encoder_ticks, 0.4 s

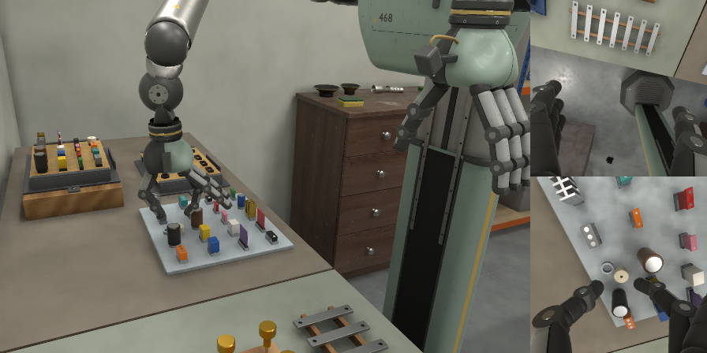R joints 94 18 -124 78 -59 13 -5, 577 -135 54, -5 2 -100, -91 40 5, 35, tips 0 -27 144, 23 103 129, 0 26 146, -23 103 129. L joints 141 60 -133 132 -77 19 -115, 399 313 272, 0 1 -100, 0 -100 -1, 126, tips 0 76 145, 23 -74 147, 0 -74 147, -23 -74 147. Torso joints 789. Base. Camera 860 598 433, -52 -77 -37, -84 55 3
3121,2255,641,2939,1378,2197,1996,35,0,-27,144,23,103,129,0,26,146,-23,103,129,3651,2726,529,3545,1174,2263,736,126,0,76,145,23,-74,147,0,-74,147,-23,-74,147,789,0,0,2048

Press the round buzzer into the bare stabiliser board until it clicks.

3103,2247,639,2931,1388,2184,1999,36,0,-28,144,23,103,129,0,26,146,-23,103,129,3651,2726,529,3545,1174,2263,737,126,0,76,145,23,-74,147,0,-74,147,-23,-74,147,789,0,0,2048
